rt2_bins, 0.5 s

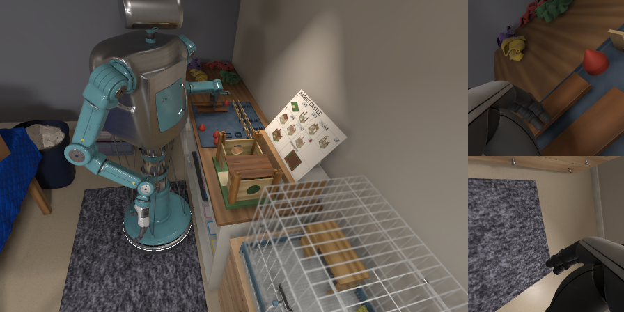R 155 -361 732, -53 -18 -83, 74 -57 -35, 96, tips 15 -12 123, 21 106 124, 4 106 125. L 51 637 862, 0 0 -100, 61 -80 0, 58, tips 15 -10 125, 21 -84 125, 4 -83 125. Base. Camera 678 -838 1774, -20 73 -65, 91 38 15

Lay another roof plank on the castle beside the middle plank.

0 128 128 128 128 128 128 0 128 128 128 128 128 128 128 128 128 128 128 100 128 128 128 101 128 128 128 128 128 128 128 128 128 128 128 128
